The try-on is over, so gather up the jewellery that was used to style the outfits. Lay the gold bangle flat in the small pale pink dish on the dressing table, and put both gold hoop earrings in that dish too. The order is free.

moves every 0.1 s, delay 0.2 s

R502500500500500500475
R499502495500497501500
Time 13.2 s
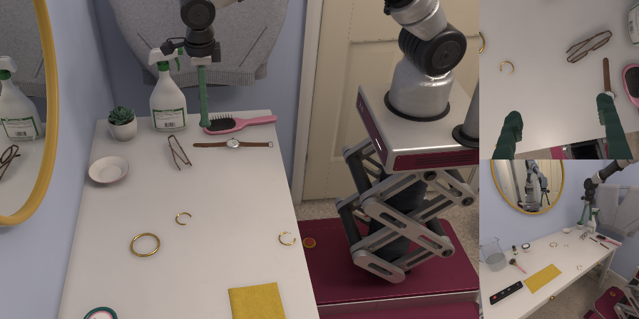C541 R477679500500600500490500600096e556569511

R496507486499491502460
R491514475498486503469
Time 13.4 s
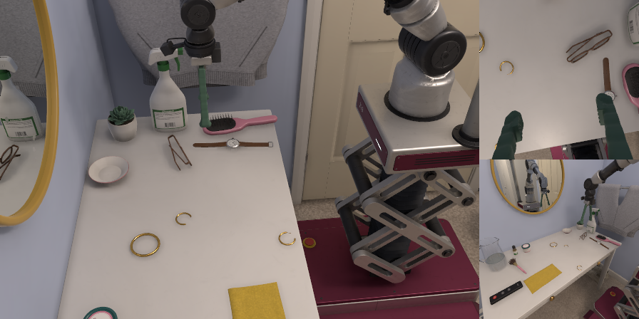C541 R477679500500600500490500599088e556569511

R486520467497484503466
R483523461497483504500
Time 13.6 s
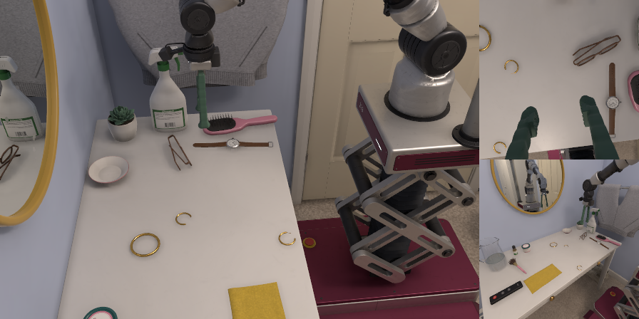C541 R475681495499600499481501598050e555570510

R483523460497482504500
R484523459497482504500
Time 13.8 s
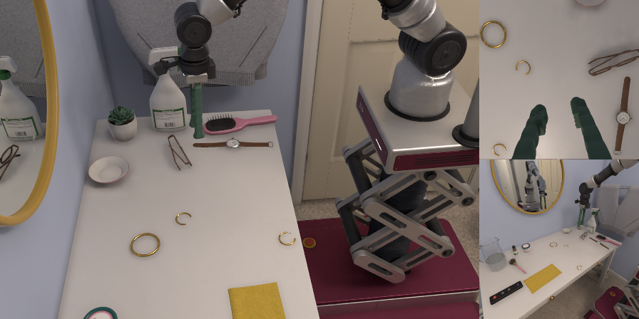C541 R471686488497600496469503595022e552573509

R484523460497483504500
R483524460497483504500
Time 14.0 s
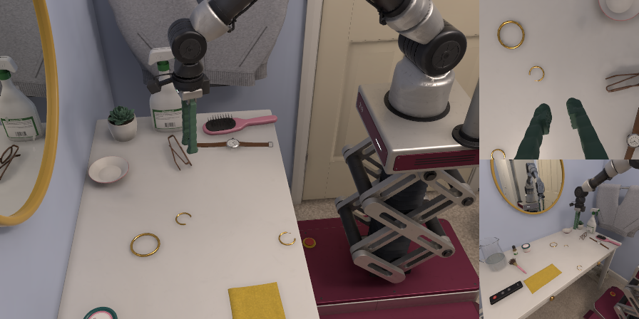C541 R468692479495600494456503590021e548578506

R484523460497483505500
R485523460497482505500
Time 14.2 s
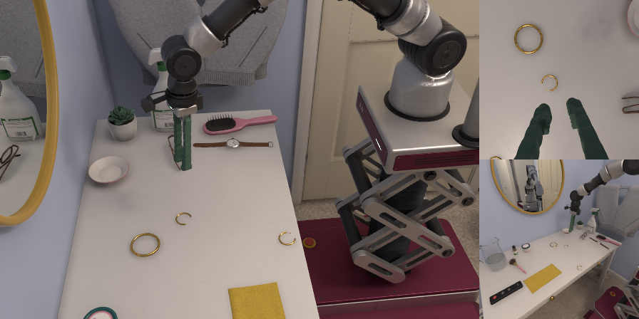C541 R464697470494599491445504583021e544584503

R485523461497482504500
R485527463497483504500
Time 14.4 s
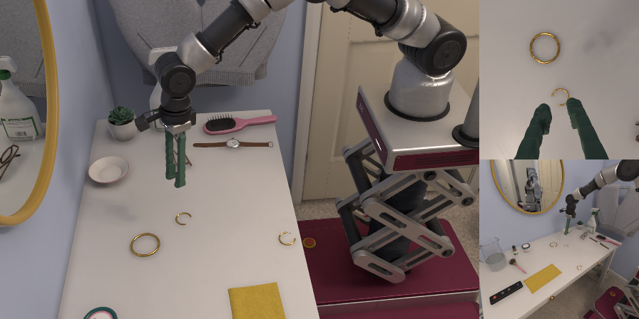C541 R460702461492599488434504575021e540590500

R487531466496483504500
R490534471496482504500
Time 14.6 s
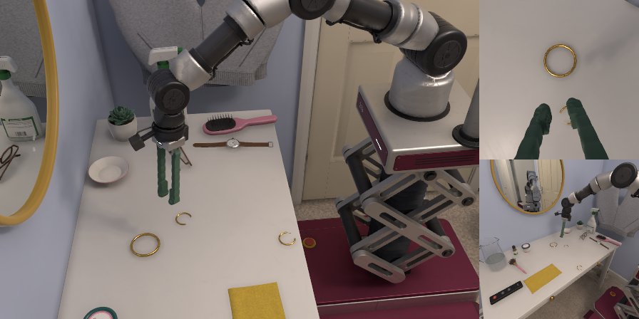C541 R456708452492599485425504566021e536598497

R492537477497482505500
R496533485497484505500
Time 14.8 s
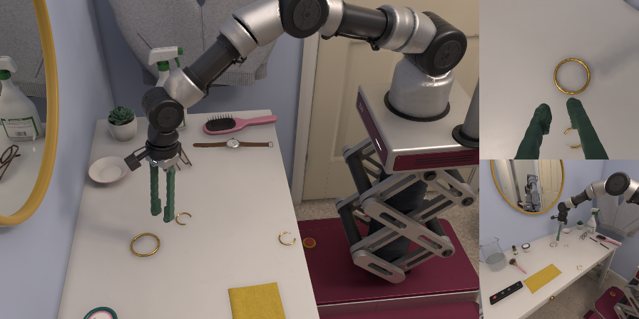C541 R453715445492598482417503555021e532607495

R500523492497486504500
R501511498498490503500
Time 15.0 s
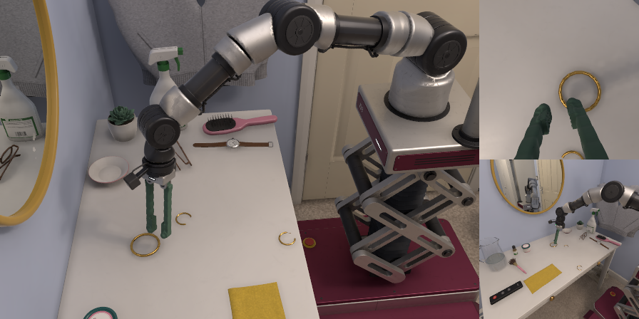C541 R451724440492597479410502543021e529616493

hold
hold
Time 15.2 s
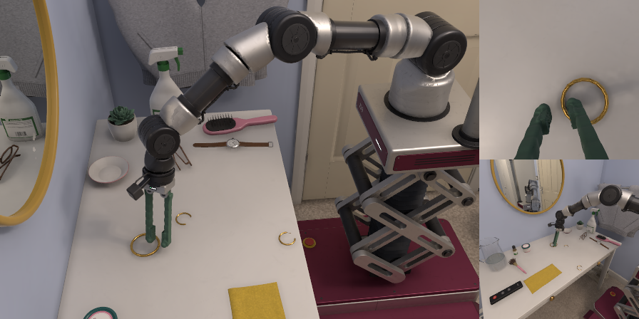C541 R451728439492597476406501534021e527621494

hold
hold
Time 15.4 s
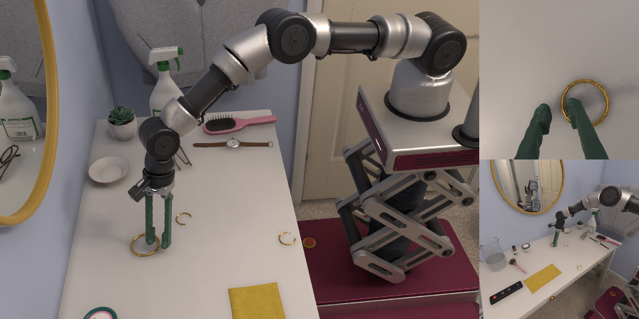C541 R451728439492597476405500532021e527622494

hold
hold
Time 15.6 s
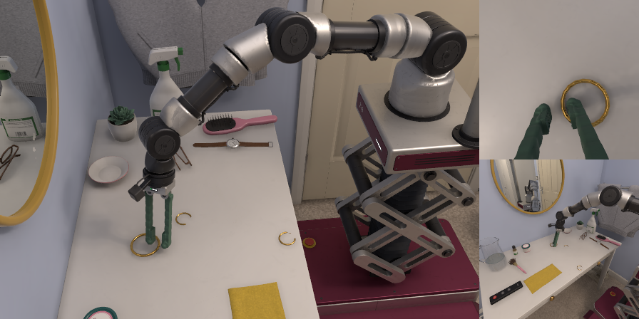C541 R451728439492597476405500532021e527622494

hold
R503498500
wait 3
R503502501
R503507502
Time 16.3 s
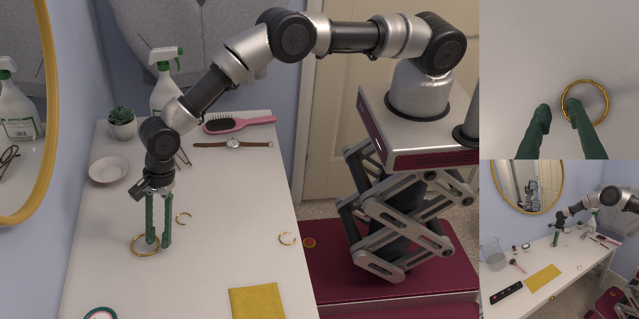C541 R451728439492597476405500533021e527621494

R503510503
R503510502
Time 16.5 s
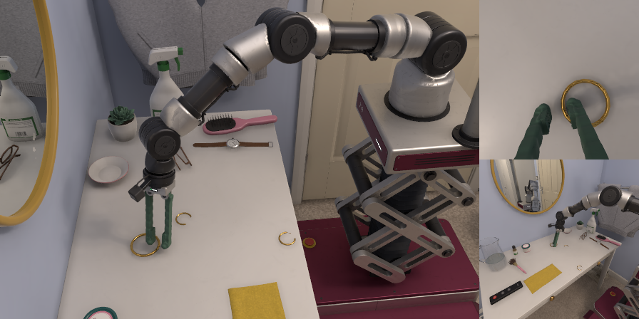C541 R451729439492597476405500533021e527622494

R509507500500499500500
R516502499501498500500
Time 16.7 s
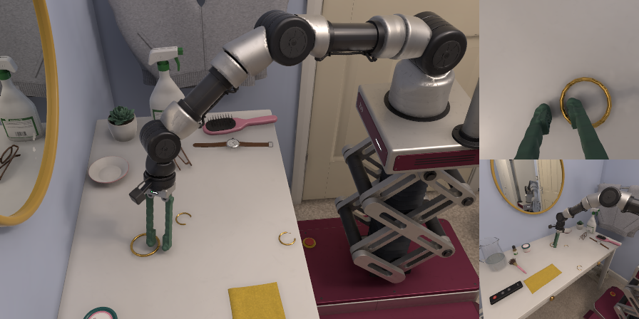C541 R451732439492597476405500533021e526623494

R527501497502496499500
R539501495503495499500
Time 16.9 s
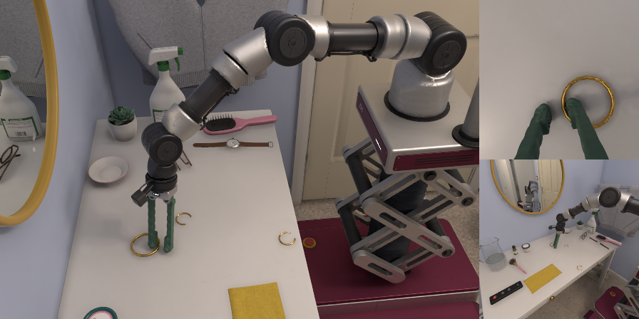C541 R452733439492597476405500532021e526623494

R548502493503494499500
R551502492504493499500
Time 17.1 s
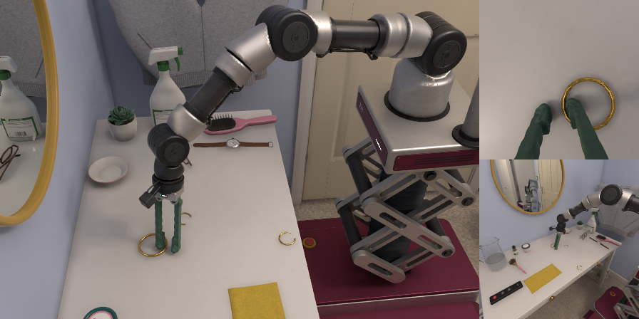C541 R458733439493597477404500529020e527620494

R551503492504493499500
R550502492504493499500
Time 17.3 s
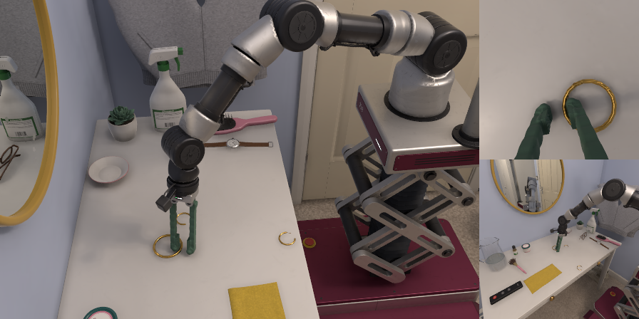C541 R468733437495598479403500524020e530614493

R552502492505493499500
R552502492505493498500
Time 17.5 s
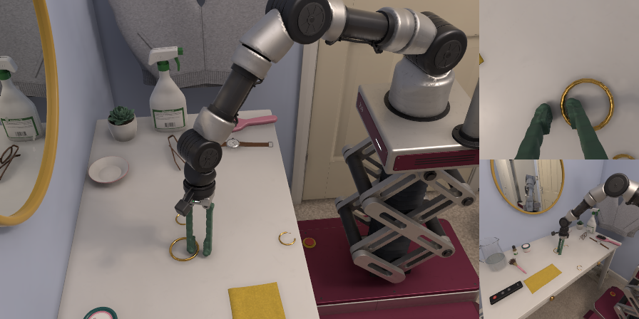C541 R477733436496598482402499519020e533608490

R551501492504493498500
R550501493504494499500
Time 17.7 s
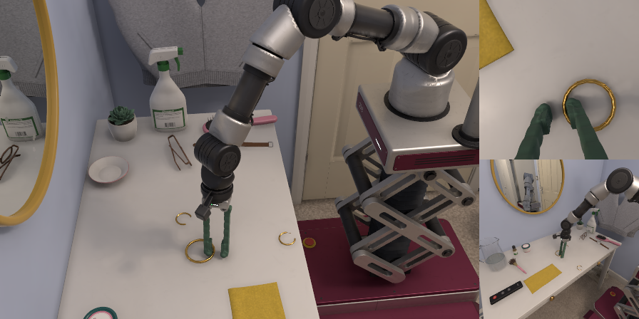C541 R488733435497599485401499514020e537603487

R550501492504494499500
R550501493505493500496
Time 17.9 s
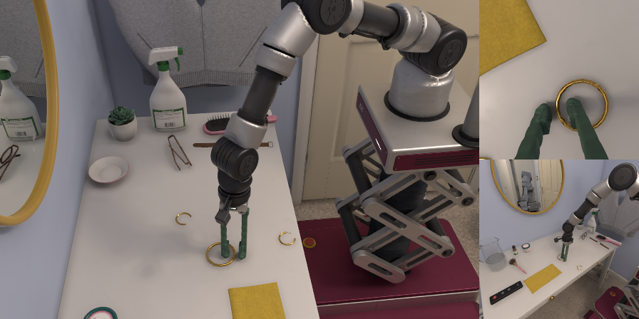C541 R498733434499599488400500509020e541600484

R548501494505493500500
R547501494504493500494
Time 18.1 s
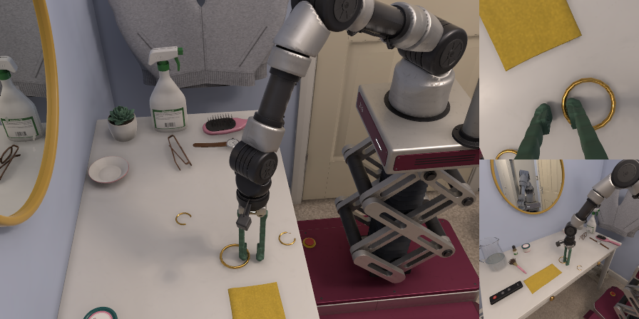C541 R508733432500600491400500504020e545596480

R544501494504494500500
R543500494504494499500
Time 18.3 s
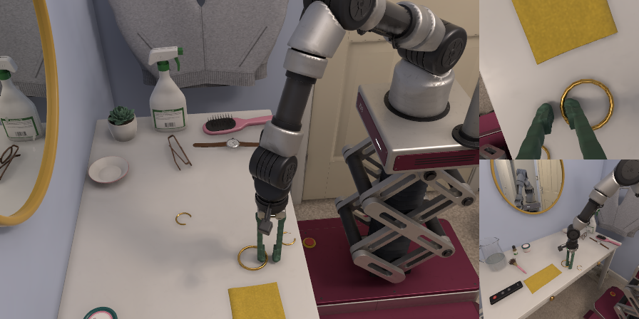C541 R518733431500600494400500499011e550593475

R535500494503495500500
R521500495502497500500
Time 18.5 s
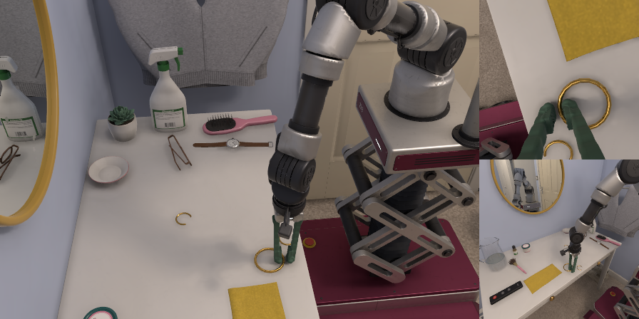C541 R527733431500600497400500494010e556591471

R513500496
R506500498501499500500
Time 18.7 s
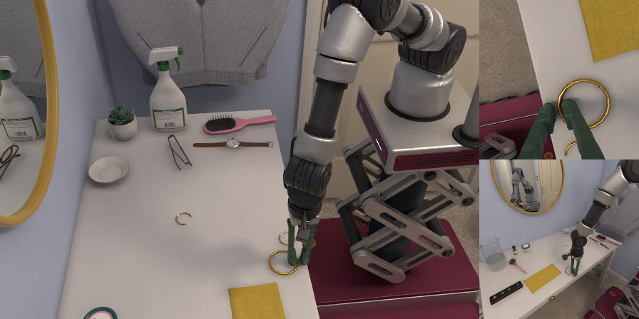C541 R533733430499600499400499491010e560590468

hold
hold
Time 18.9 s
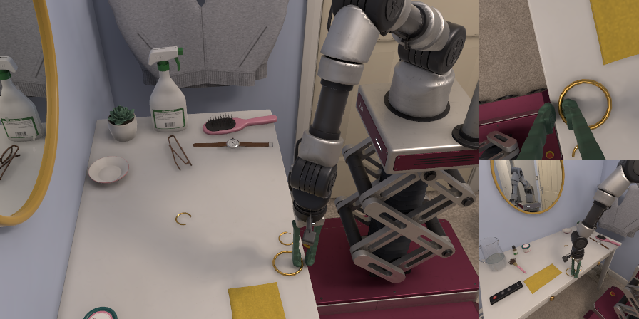C541 R535733429500600500401500490010e562590466

R509500501
R518500501
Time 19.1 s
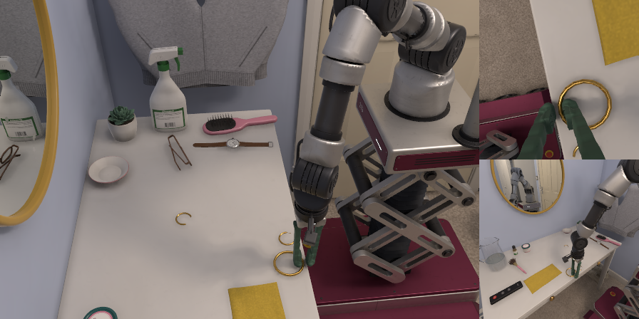C541 R535733429500600500401500489010e562590466

R523500502
R519501502500500501500
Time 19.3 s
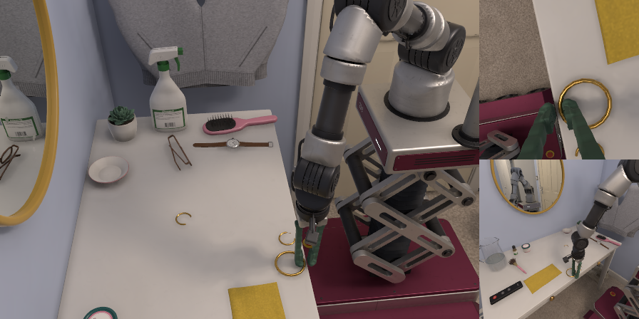C541 R537733429500600500401500489010e563589466

R510501501499500507500
R504500500499500514500
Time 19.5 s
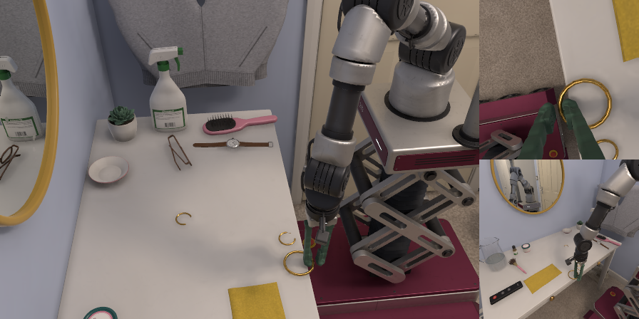C541 R542733430499600500401499489010e565588465

R502500499499500517500
R501502500499500517500
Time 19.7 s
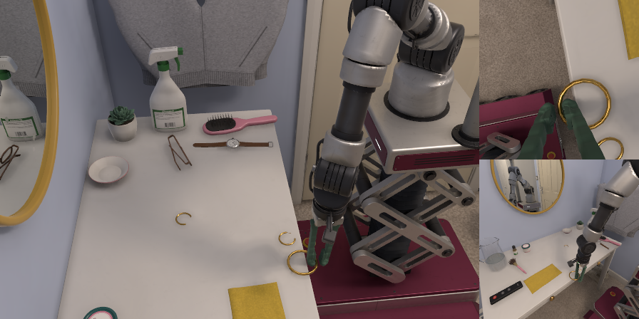C541 R543733430493600499401493490010e570587462

R500503501499500517500
R500502500499500518500
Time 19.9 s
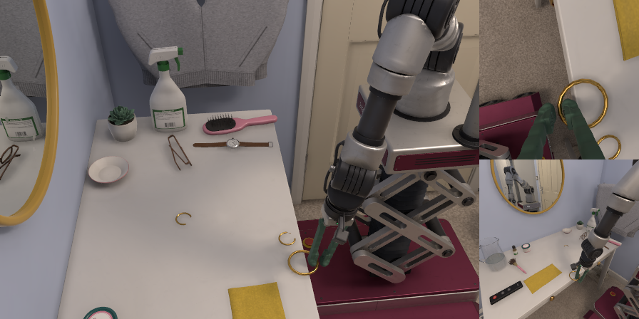C541 R543734430480598498403480490010e582587455

R500501500499500519500
R499501499498500518500
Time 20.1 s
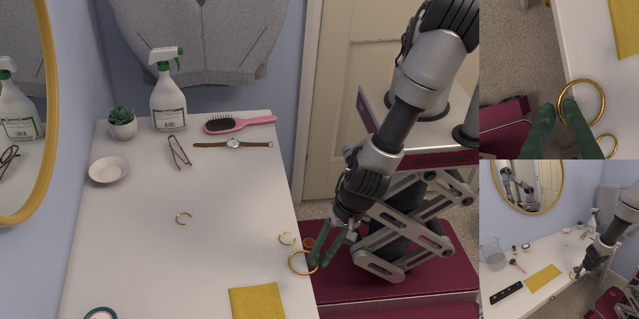C541 R543734430469595497406469490010e595589447

R499500499499500512500
hold
